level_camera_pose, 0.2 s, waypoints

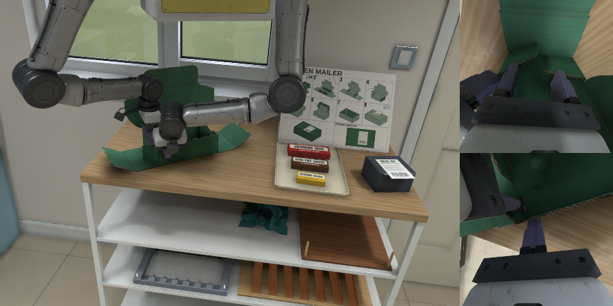R -167 595 1074, -18 88 43, 92 0 38, 0. L -230 579 1138, 1 100 -1, -38 1 92, 60. Base. Camera 659, 3 48 88, 100 -6 0
R458649519482588543592500538000 L443645535501600499462501592060 B500500500

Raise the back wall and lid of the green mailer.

R469647515482588543593500538030 L443647534501600499462501592060
